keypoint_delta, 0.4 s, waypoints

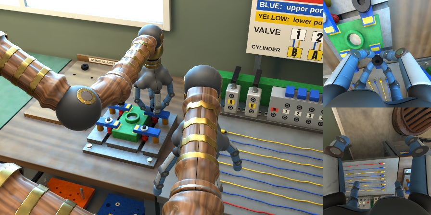R 72 730 658, 0 100 0, -34 0 94, 195, tips 0 -110 179, 109 0 179, 0 109 179, -109 0 179. L -50 847 1109, 0 100 0, -24 0 97, 27, tips 0 24 177, 24 0 178, 0 -22 178, -23 0 178. Base. Camera 952, -2 61 79, 100 3 0

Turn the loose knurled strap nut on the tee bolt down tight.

R499500500501499500501500500 L500496500497501504501501496t500501500i501500500m500499500r499500500 B500500500
